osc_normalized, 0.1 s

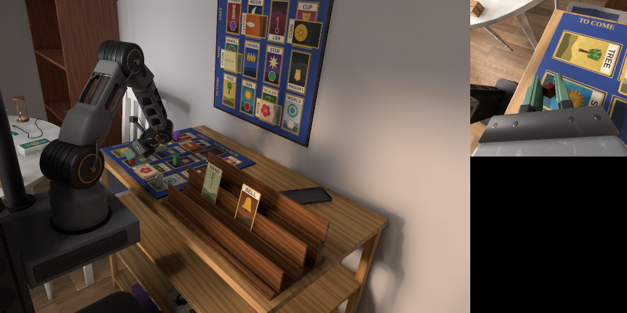R 353 300 49, -38 67 -64, 87 50 1, 23. Base. Camera -162 -832 635, 62 65 -44, 75 -66 6

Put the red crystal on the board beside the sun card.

[0.000, 0.000, 0.000, 0.000, 0.000, 0.000, 0.10, 0.000, 0.000, 0.000]
